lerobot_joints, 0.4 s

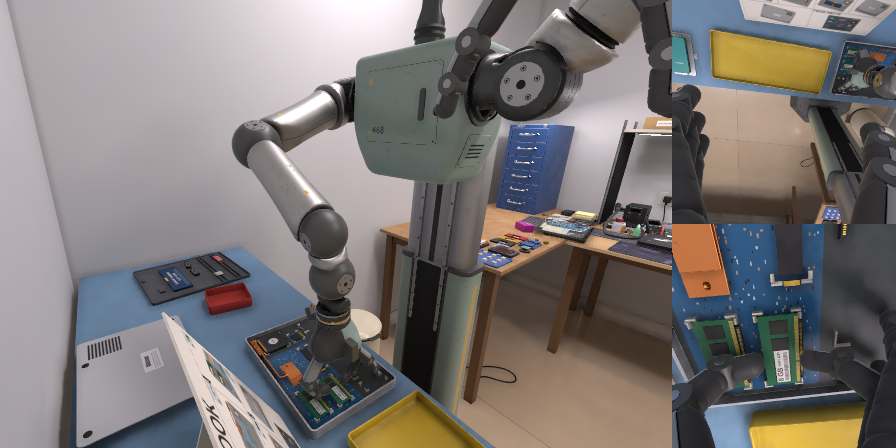R joints 72 -9 -113 77 -66 -9 -1, 377 106 22, -7 0 -100, -100 4 7, 26, tips 0 -24 129, 23 82 143, 0 20 131, -23 83 143. L joints -5 138 21 117 -74 47 -134, 412 364 513, 0 0 -100, 0 -100 0, 126, tips 0 76 145, 23 -74 147, 0 -74 147, -23 -74 147. Torso joints 851. Base. Camera 690 464 482, -62 -73 -28, -77 64 3
{"right_j1.pos": 72.0, "right_j2.pos": -8.8, "right_j3.pos": -113.5, "right_j4.pos": 77.3, "right_j5.pos": -65.9, "right_j6.pos": -9.3, "right_j7.pos": -0.7, "right_grip.pos": 21, "right_thumb_x.pos": 0.0, "right_thumb_y.pos": -24.2, "right_thumb_z.pos": 129.1, "right_index_x.pos": 23.0, "right_index_y.pos": 82.0, "right_index_z.pos": 143.4, "right_middle_x.pos": 0.0, "right_middle_y.pos": 19.9, "right_middle_z.pos": 131.3, "right_ring_x.pos": -23.0, "right_ring_y.pos": 82.8, "right_ring_z.pos": 142.8, "left_j1.pos": -4.9, "left_j2.pos": 138.2, "left_j3.pos": 21.5, "left_j4.pos": 116.6, "left_j5.pos": -73.9, "left_j6.pos": 47.5, "left_j7.pos": -134.4, "left_grip.pos": 100, "left_thumb_x.pos": 0.0, "left_thumb_y.pos": 75.7, "left_thumb_z.pos": 144.9, "left_index_x.pos": 23.0, "left_index_y.pos": -74.1, "left_index_z.pos": 146.5, "left_middle_x.pos": 0.0, "left_middle_y.pos": -74.1, "left_middle_z.pos": 146.5, "left_ring_x.pos": -23.0, "left_ring_y.pos": -74.1, "left_ring_z.pos": 146.5, "t1.pos": 851.5, "forward.pos": 0.0, "left.pos": 0.0, "turn_left.pos": 0.0}

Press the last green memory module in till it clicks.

{"right_j1.pos": 72.8, "right_j2.pos": -8.5, "right_j3.pos": -112.7, "right_j4.pos": 78.4, "right_j5.pos": -66.8, "right_j6.pos": -9.1, "right_j7.pos": 0.1, "right_grip.pos": 23, "right_thumb_x.pos": 0.0, "right_thumb_y.pos": -23.6, "right_thumb_z.pos": 129.0, "right_index_x.pos": 23.0, "right_index_y.pos": 98.9, "right_index_z.pos": 132.0, "right_middle_x.pos": 0.0, "right_middle_y.pos": 23.0, "right_middle_z.pos": 130.2, "right_ring_x.pos": -23.0, "right_ring_y.pos": 100.1, "right_ring_z.pos": 131.4, "left_j1.pos": -4.9, "left_j2.pos": 138.2, "left_j3.pos": 21.5, "left_j4.pos": 116.6, "left_j5.pos": -73.9, "left_j6.pos": 47.5, "left_j7.pos": -134.4, "left_grip.pos": 100, "left_thumb_x.pos": 0.0, "left_thumb_y.pos": 75.7, "left_thumb_z.pos": 144.9, "left_index_x.pos": 23.0, "left_index_y.pos": -74.1, "left_index_z.pos": 146.5, "left_middle_x.pos": 0.0, "left_middle_y.pos": -74.1, "left_middle_z.pos": 146.5, "left_ring_x.pos": -23.0, "left_ring_y.pos": -74.1, "left_ring_z.pos": 146.5, "t1.pos": 851.5, "forward.pos": -0.1, "left.pos": 0.1, "turn_left.pos": 0.0}
